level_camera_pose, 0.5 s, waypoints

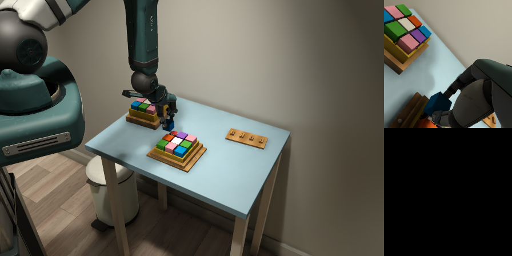R -71 642 925, 7 100 -3, 48 -1 88, 15, tips 15 25 124, 15 67 125, 6 44 69. Base. Camera 743, 1 59 81, 100 -2 0
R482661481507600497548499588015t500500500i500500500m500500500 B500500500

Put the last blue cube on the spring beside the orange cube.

R487661480508600496550499586000t500503499i500496499
